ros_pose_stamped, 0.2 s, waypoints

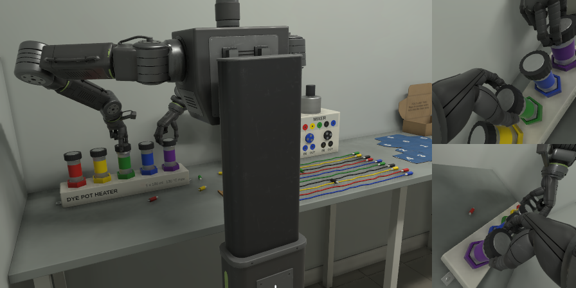R 484 58 176, 1 -2 -100, -19 98 -2, 53, tips 12 8 105, 20 73 106, 6 73 105, -8 34 52, -18 33 47. L 490 235 180, -1 1 -100, -94 34 1, 52, tips 13 -8 105, 20 -73 106, 5 -73 105, -8 -34 52, -17 -33 47. Base. Camera -825 452 528, 88 -40 -27, -43 -90 -4
right_pose: {position: {x: 0.4844, y: 0.0580, z: 0.1765}, orientation: {x: -0.098, y: 0.995, z: -0.009, w: 0.003}}
right_gripper: {position: 0.0526}
right_thumb: {thumb_x: 0.0124, thumb_y: 0.0076, thumb_z: 0.1049}
right_index: {index_x: 0.0200, index_y: 0.0728, index_z: 0.1056}
right_middle: {middle_x: 0.0055, middle_y: 0.0728, middle_z: 0.1052}
right_ring: {ring_x: -0.0080, ring_y: 0.0342, ring_z: 0.0521}
right_little: {little_x: -0.0177, little_y: 0.0329, little_z: 0.0473}
left_pose: {position: {x: 0.4901, y: 0.2345, z: 0.1804}, orientation: {x: 0.572, y: -0.820, z: -0.006, w: 0.001}}
left_gripper: {position: 0.0525}
left_thumb: {thumb_x: 0.0127, thumb_y: -0.0077, thumb_z: 0.1049}
left_index: {index_x: 0.0200, index_y: -0.0728, index_z: 0.1056}
left_middle: {middle_x: 0.0048, middle_y: -0.0728, middle_z: 0.1050}
left_ring: {ring_x: -0.0083, ring_y: -0.0337, ring_z: 0.0521}
left_little: {little_x: -0.0174, little_y: -0.0329, little_z: 0.0472}
base: {forward: 0.0000, left: 0.0000, turn_left: 0.000}

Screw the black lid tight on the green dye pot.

right_pose: {position: {x: 0.4837, y: 0.0586, z: 0.1770}, orientation: {x: 0.072, y: 0.997, z: 0.000, w: 0.002}}
right_gripper: {position: 0.0381}
right_thumb: {thumb_x: 0.0143, thumb_y: 0.0254, thumb_z: 0.1029}
right_index: {index_x: 0.0190, index_y: 0.0631, index_z: 0.1046}
right_middle: {middle_x: 0.0054, middle_y: 0.0630, middle_z: 0.1034}
right_ring: {ring_x: -0.0089, ring_y: 0.0342, ring_z: 0.0509}
right_little: {little_x: -0.0167, little_y: 0.0329, little_z: 0.0453}
left_pose: {position: {x: 0.4909, y: 0.2363, z: 0.1804}, orientation: {x: 0.393, y: -0.919, z: 0.000, w: 0.002}}
left_gripper: {position: 0.0381}
left_thumb: {thumb_x: 0.0134, thumb_y: -0.0227, thumb_z: 0.1037}
left_index: {index_x: 0.0197, index_y: -0.0625, index_z: 0.1055}
left_middle: {middle_x: 0.0051, middle_y: -0.0624, middle_z: 0.1040}
left_ring: {ring_x: -0.0084, ring_y: -0.0338, ring_z: 0.0509}
left_little: {little_x: -0.0174, little_y: -0.0329, little_z: 0.0452}
base: {forward: 0.0003, left: 0.0001, turn_left: -0.001}
